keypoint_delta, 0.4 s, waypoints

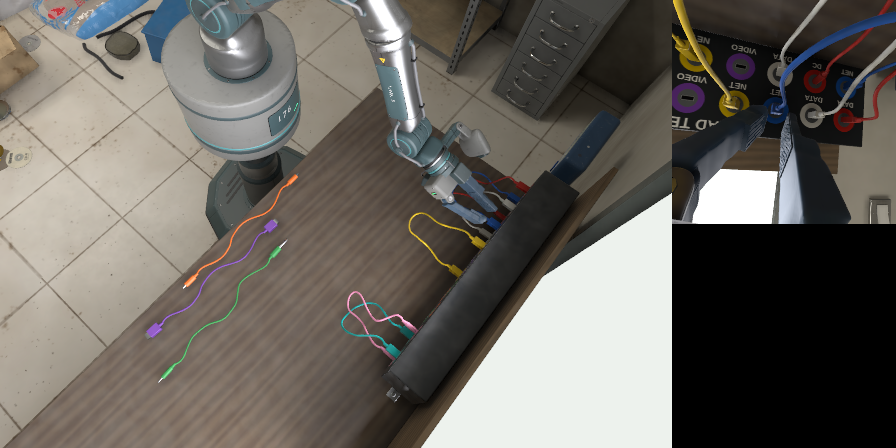R 354 939 429, 75 44 -49, 60 -14 79, 22. Base. Camera 1067, 1 92 38, 100 -1 0

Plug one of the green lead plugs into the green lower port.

R431460527510501513504502517 B500500500
